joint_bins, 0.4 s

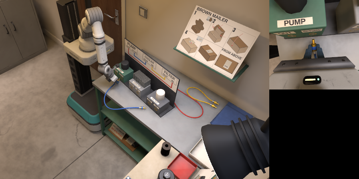R joints 22 40 130 58 31 19, 432 -46 38, 5 46 -89, 99 -12 -1, 16. Torso joints 564. Base. Camera 1383 -903 1374, -44 50 -75, 73 68 2

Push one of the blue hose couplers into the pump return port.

108 116 135 100 95 174 1 128 128 128 128
